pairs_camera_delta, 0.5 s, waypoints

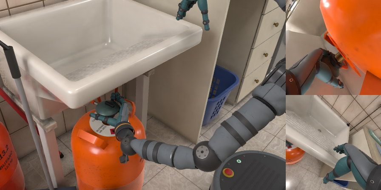R 171 -253 984, -3 79 61, -72 -45 54, 96, tips 15 -12 123, 21 106 124, 4 106 125, -13 107 122, -28 104 102. L -146 47 1064, -83 -41 38, -54 44 -72, 96, tips 15 12 123, 20 -106 124, 4 -106 125, -13 -105 122, -28 -103 103. Camera 1234, 4 -79 -61

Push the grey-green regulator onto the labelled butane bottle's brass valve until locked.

R: position x=+0 y=+0 z=+0 | L: position x=+29 y=+13 z=-12 rotation rx=+0.0 ry=+0.0 rz=+0.1 thumb thumb_x=+0 thumb_y=+1 thumb_z=+0 index index_x=+1 index_y=+0 index_z=+0 middle middle_x=+0 middle_y=+0 middle_z=+0 ring ring_x=+0 ring_y=-2 ring_z=+0 little little_x=+0 little_y=-1 little_z=+0
